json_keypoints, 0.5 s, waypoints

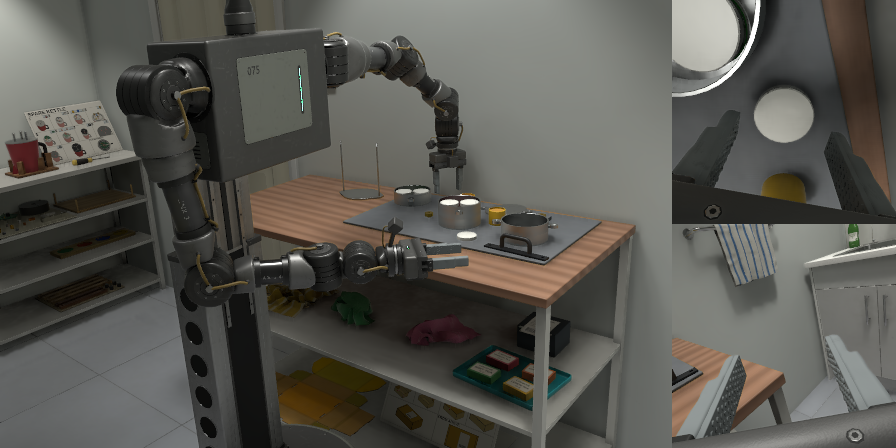R 475 137 932, 80 61 0, 61 -80 0, 64. L 98 827 857, 0 0 -100, 58 81 0, 68. Base. Camera 1043 -1015 1438, -58 75 -32, 80 59 -7
{"right": {"points": [380.0, 64.1, 932.0, 450.1, 170.1, 932.5, 500.8, 103.5, 932.4]}, "left": {"points": [97.7, 827.0, 977.5, 123.3, 862.3, 857.4, 72.4, 790.9, 857.6]}, "base": [0.0, 0.0, 0.000]}

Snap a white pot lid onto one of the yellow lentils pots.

{"right": {"points": [380.3, 63.4, 931.3, 450.3, 169.5, 931.8, 501.1, 103.0, 931.1]}, "left": {"points": [97.8, 826.9, 941.5, 123.3, 862.3, 821.4, 72.4, 790.9, 821.6]}, "base": [-0.7, 0.0, 0.001]}
